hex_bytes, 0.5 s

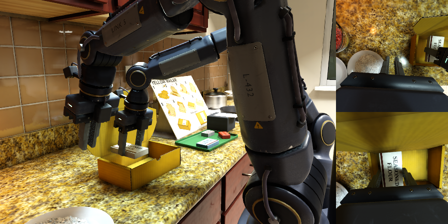R -119 249 748, -19 97 15, 62 0 78, 57. L -192 179 584, -27 94 22, 63 0 78, 13. Base. Camera 341, 0 19 98, 100 2 0

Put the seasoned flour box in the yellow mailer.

7928079A2800800800922800800800800800800E0B800800800
